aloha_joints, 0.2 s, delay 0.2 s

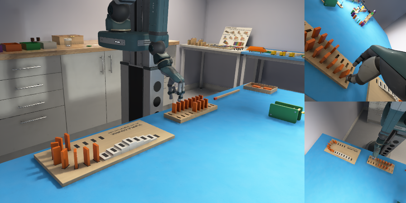R joints -85 48 134 -40 -5, 83 420 90, 5 2 -100, 2 100 2, 17, tips 15 24 125, 15 70 126, 6 43 74. Torso joints 722. Base. Camera 936 1126 433, -67 -67 -31, -71 70 2
[-1.486, 0.846, 2.331, -0.701, -0.080, 0.18, 0.015, 0.024, 0.125, 0.015, 0.070, 0.126, 0.006, 0.043, 0.074, 0.722, 0.000, 0.000, 0.000]

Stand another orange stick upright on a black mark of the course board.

[-1.481, 0.917, 2.298, -0.739, -0.077, 0.18, 0.015, 0.024, 0.125, 0.015, 0.069, 0.126, 0.006, 0.043, 0.075, 0.722, 0.000, 0.000, 0.000]
